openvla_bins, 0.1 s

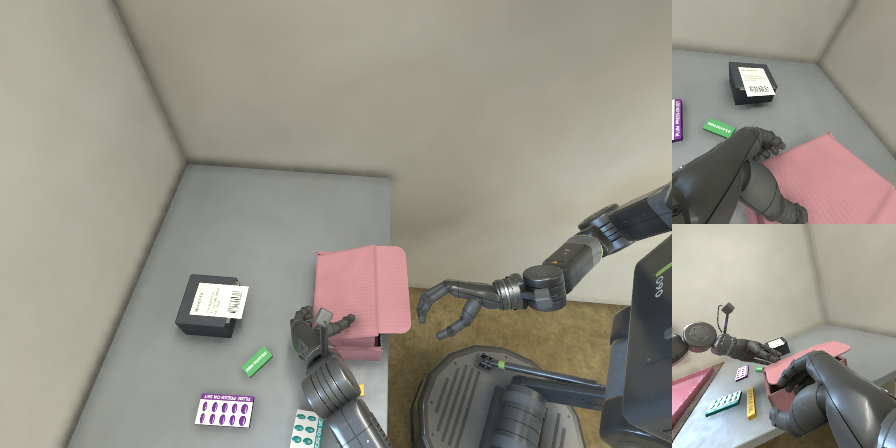R 190 199 762, -65 75 10, -73 -66 19, 30, tips 15 24 124, 21 69 125, 4 69 125, -13 71 122, -27 72 109. L -17 190 807, 44 -21 87, 90 3 -44, 84, tips 15 3 125, 21 -96 126, 4 -95 126, -13 -97 122, -27 -94 107. Base. Camera 880, 0 -57 -82

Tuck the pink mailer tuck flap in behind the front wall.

128 128 128 128 128 128 80 128 128 128 128 128 128 128 128 128 128 128 128 128 128 128 126 127 127 128 138 121 224 128 128 128 128 128 128 128 128 128 128 128 128 128 128 128 128 128 128
